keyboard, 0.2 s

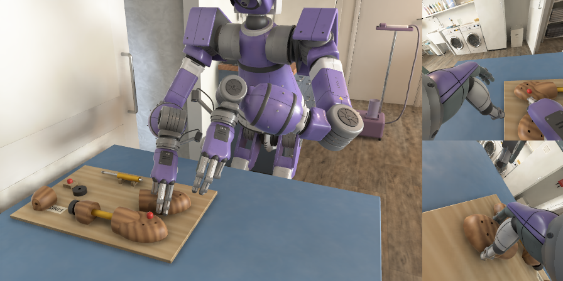R -133 527 779, -21 98 -2, 3 -1 -100, 76, tips 14 -1 125, 23 93 128, 5 89 126, -10 43 56. L -32 413 702, -34 94 -1, -3 0 100, 76, tips 15 -1 124, 24 -92 125, 7 -92 125, -10 -40 66. Base. Camera 559, 0 41 91, 100 1 0

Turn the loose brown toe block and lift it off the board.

R> x14 thumb -4 -45 12 index 0 18 -1 middle 1 21 7 L> x1
